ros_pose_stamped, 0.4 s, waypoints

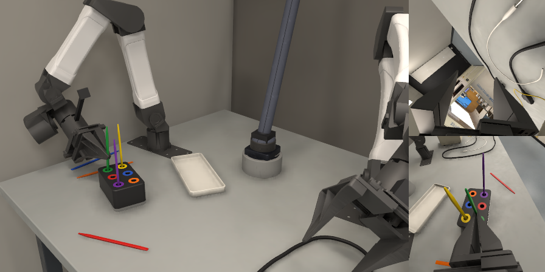R 298 -233 91, 13 84 -53, 99 -11 7, 2. L 359 303 115, 80 -24 -54, -15 81 -57, 75. Camera 816 430 482, -74 -55 -39, -60 80 0
right_pose: {position: {x: 0.2977, y: -0.2332, z: 0.0905}, orientation: {x: -0.640, y: -0.595, z: -0.383, w: 0.299}}
right_gripper: {position: 0.0024}
left_pose: {position: {x: 0.3588, y: 0.3029, z: 0.1147}, orientation: {x: -0.202, y: 0.855, z: -0.238, w: 0.414}}
left_gripper: {position: 0.0750}

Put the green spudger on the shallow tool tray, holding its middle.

right_pose: {position: {x: 0.3154, y: -0.2297, z: 0.1743}, orientation: {x: -0.591, y: -0.673, z: -0.376, w: 0.238}}
right_gripper: {position: 0.0000}
